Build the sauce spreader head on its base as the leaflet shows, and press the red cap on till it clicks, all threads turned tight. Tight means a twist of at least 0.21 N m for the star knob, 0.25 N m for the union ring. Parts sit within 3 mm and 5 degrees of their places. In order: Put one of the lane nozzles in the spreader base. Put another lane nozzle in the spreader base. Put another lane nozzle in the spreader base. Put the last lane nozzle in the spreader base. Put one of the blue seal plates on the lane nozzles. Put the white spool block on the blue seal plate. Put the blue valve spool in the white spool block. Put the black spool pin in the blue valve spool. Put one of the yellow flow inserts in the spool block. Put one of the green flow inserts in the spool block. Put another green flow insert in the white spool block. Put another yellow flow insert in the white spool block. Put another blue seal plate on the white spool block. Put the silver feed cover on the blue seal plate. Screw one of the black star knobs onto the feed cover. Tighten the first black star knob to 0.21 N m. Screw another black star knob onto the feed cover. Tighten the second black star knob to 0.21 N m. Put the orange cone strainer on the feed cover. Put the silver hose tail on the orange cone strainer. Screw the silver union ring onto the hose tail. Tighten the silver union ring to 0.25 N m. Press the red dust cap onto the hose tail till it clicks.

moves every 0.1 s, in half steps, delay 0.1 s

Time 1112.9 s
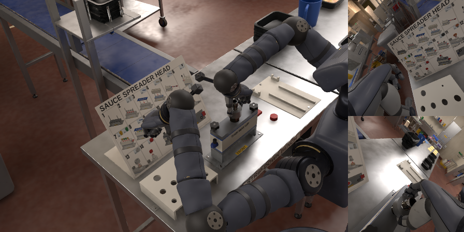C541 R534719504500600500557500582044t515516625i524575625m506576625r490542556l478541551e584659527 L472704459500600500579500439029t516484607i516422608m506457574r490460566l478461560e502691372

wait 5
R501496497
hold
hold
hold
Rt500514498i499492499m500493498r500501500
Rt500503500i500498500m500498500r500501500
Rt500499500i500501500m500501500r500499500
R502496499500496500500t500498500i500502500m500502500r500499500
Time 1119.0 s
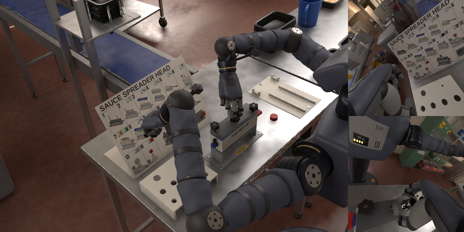C541 R534719504500600501498501400044t514516624i524575625m506575625r490540562l479540556e596689566 L472704459500600500579500439029t516484607i516422608m506457574r490460566l478461560e502691372

R503498501499608503500
R502498499499602503500t505522496i498488498r500501497l500500498e570412494
R502498499499598503500
R504498499501594502500
R504498499500592500500r500501498l500501499
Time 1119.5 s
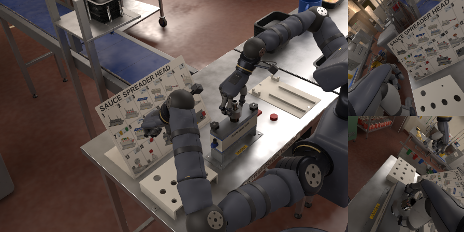C541 R534719504500600500416500445044t514516624i524575625m506575625r490541558l479540553e616670568 L472704459500600500579500439029t516484607i516422608m506457574r490460566l478461560e502691372

R503498497500592500500e513398414
R503498497502598499500
R503498497503606501500r499501499l500501499
R501500497503610501500e462442390
R501498497502612499500e442472406
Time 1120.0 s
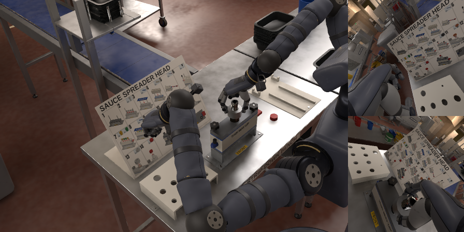C541 R534719504500600499405501531044t514517624i524576625m506575625r490542556l478541551e618645545 L472704459500600500579500439029t516484607i516422608m506457574r490460566l478461560e502691372

R501498497502614499500e431492417
R499498498502614499500e422512433
R499498498502614499500e410540465
R499498498500614500500e402568493
R499500498500614500500e405584507
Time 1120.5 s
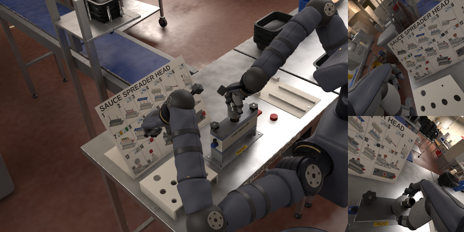C541 R534719504500600500479500598044t515517624i524576626m506575625r490543556l478542551e599645528 L472704459500600500579500439029t516484607i516422608m506457574r490460566l478461560e502691372

R499500498501612497500e423574498
R499498498501596497500
R499498498502572499500e479510471
R500498500500542500500
hold
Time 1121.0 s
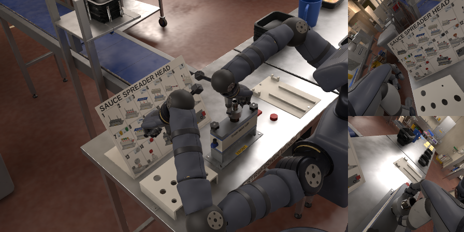C541 R534719504500600500564500577044t515517624i524576626m506575625r490543556l478542551e583659526 L472704459500600500579500439029t516484607i516422608m506457574r490460566l478461560e502691372

hold
Rt503517497i499489498m500491497
Rt501507499i499496499m500496499
Rt500499500i500501500m500501500
R500498500500496500500t500498500i500502500m500502500
R500498500500474500500t500497500i500503500m500503500
R500498500500448500500t500496500i500504500m500504500e509500520
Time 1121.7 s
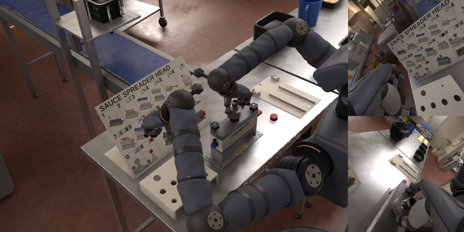C541 R534719504500600500568500573048t515514624i524578626m506577626r490543556l478542551e583659525 L472704459500600500579500439029t516484607i516422608m506457574r490460566l478461560e502691372

R500500500500418500500t500496500i500506500m500507500r500498503l500499501
R500500500500398500500i500504500m500505500r500498506l501498505
R502500499502388499500m500502500r500498506l500498504
R502500499500386500500r500500503l501498504e552484560
R502500499500386500500r500500502l501498503
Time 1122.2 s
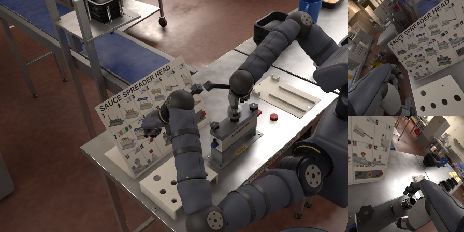C541 R534719504500600500498500600058t515510624i524583626m506584626r490540561l478540555e590658535 L472704459500600500579500439029t516484607i516422608m506457574r490460566l478461560e502691372

R502498499500386500500r500500502
R500500500500388500500r500500502
R501502502500388500500r500500502l500501501
R501502502500388500500r500500502
R501500502497392499500l500501501
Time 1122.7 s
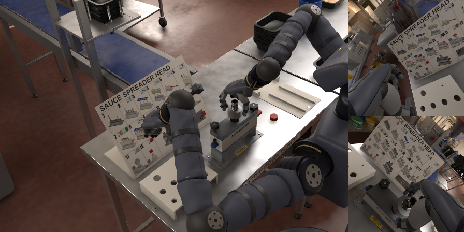C541 R534719504500600501412500547059t515510624i524584626m506583626r490540564l479538558e604664557 L472704459500600500579500439029t516484607i516422608m506457574r490460566l478461560e502691372

R501500502497396499500l500500501
R500502500497400499500
R500502500498402501500
R498502501498400501500
R499502503499398498500
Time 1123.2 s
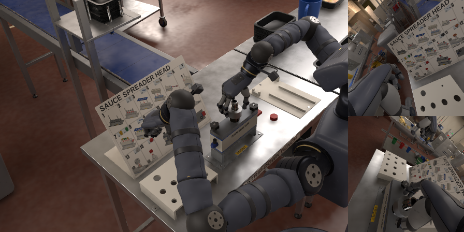C541 R534719504500600501407500462059t515510624i524584626m506583626r490540566l478539559e609685573 L472704459500600500579500439029t516484607i516422608m506457574r490460566l478461560e502691372

R500500500499392498500
R499500498500388500500
R500502500500386500500
R500502500502384499500e423514441
R502500499502384499500e428474432
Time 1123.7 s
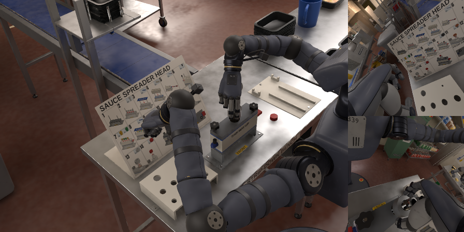C541 R534719504500600500491500400059t515510624i524584626m506583626r490540566l478539559e594701567 L472704459500600500579500439029t516484607i516422608m506457574r490460566l478461560e502691372

R501498497502394499500e444446433
R500498500502414499500e460446442
R501500502502440499500e473456456
R501500502502470499500
hold
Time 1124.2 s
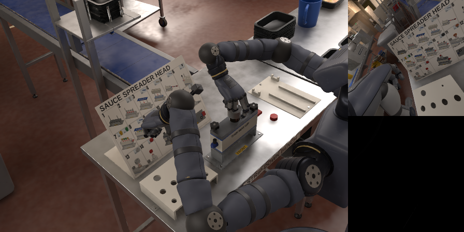C541 R534719504500600499569500428059t515510624i524584626m506583626r490540566l478539559e581692552 L472704459500600500579500439029t516484607i516422608m506457574r490460566l478461560e502691372

hold
R500500500500500500500
hold
hold
Rt500505500i500495500m500495500
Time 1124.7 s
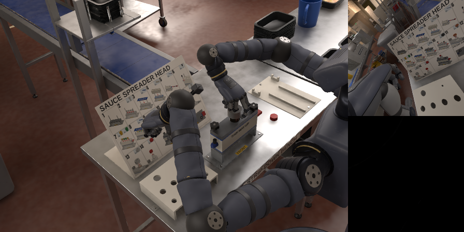C541 R534719504500600500572500431059t515510624i524584626m506583626r490540566l478539559e580691551 L472704459500600500579500439029t516484607i516422608m506457574r490460566l478461560e502691372

hold
Rt500505500i500495500m500495500
Rt500504500i500495500m500495500
R502498499t500499500i500495500m500494500
Ri500495500m500494500
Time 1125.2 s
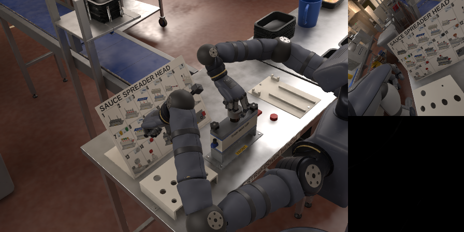C541 R534719504500600500572500431049t515514624i524578626m506578626r490540566l478539559e580691551 L472704459500600500579500439029t516484607i516422608m506457574r490460566l478461560e502691372

Rt500508499i499497499m500497499
R501500502500504500500t502523496i499492498m500492497r500500498l501501498
R499500503500524500500t503536491i498486497m500486495r500500497
R500498500500550500500t504537489i498484496m500484494l501501497
R502498499501580502500t504537489i498481496m500482494r500500497e554490555
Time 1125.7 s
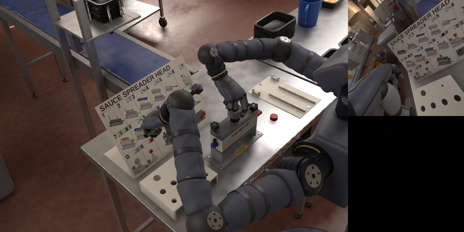C541 R534719504500600500567500426044t514516624i524575625m506575625r490540564l479539558e582691553 L472704459500600500579500439029t516484607i516422608m506457574r490460566l478461560e502691372

R502498499501600502500r500500497l500500498
R502498499500608500500t504536489m499482494l500500498e585478565
R502498499498610501500r500500497l500500498
R502500499499612503500e592450541
R502498499499610503500r500501497l500501498
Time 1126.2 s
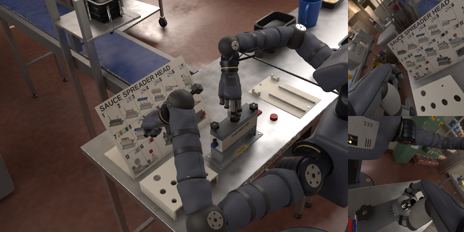C541 R534719504501600501485501401043t514517624i524575625m506575625r490540560l479540554e600687567 L472704459500600500579500439029t516484607i516422608m506457574r490460566l478461560e502691372

R502498499501604502500e573416497
R502498499500598500500
R501498497501596502500t506536489r500501498l500501499e548390451
R501498497501594502500
R501498497501594502500e521388407
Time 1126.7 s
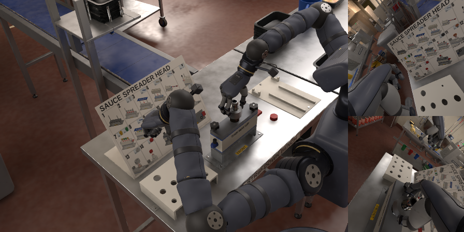C541 R534719504501600500411501455043t513517624i524575625m506575625r490541557l478541552e618664565 L472704459500600500579500439029t516484607i516422608m506457574r490460566l478461560e502691372

R501498497500596500500r500502499l500500499
R501498497502600499500e486422392
R501498497502606499500e462454407
R501498497503610501500e445478418
R501498497503612501500e433492422
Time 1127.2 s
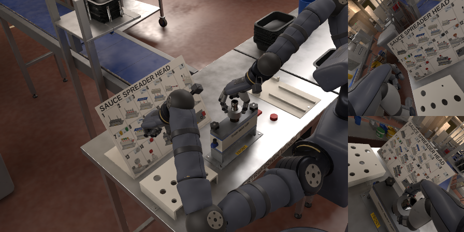C541 R534719504500600499410501543043t514517624i524575625m505575625r490543555l478542551e617643541 L472704459500600500579500439029t516484607i516422608m506457574r490460566l478461560e502691372

R499498498502612499500e425506429
R499498498502610499500e413532459
R502498499501604497500t509536489m500481493e409556489
R503498501501582497500e425558504
R504498501501556497500t517535490m499479493e447548507
